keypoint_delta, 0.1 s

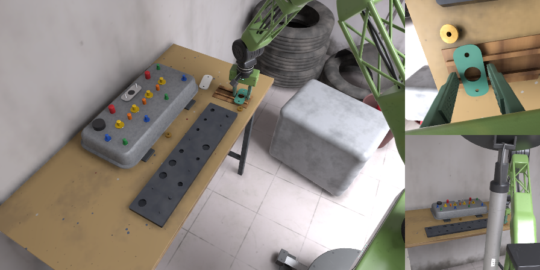R 167 916 963, 0 100 0, -93 0 36, 50. Camera 933, 0 77 63, 100 0 0

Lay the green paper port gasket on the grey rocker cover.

R500503500482500507518500493
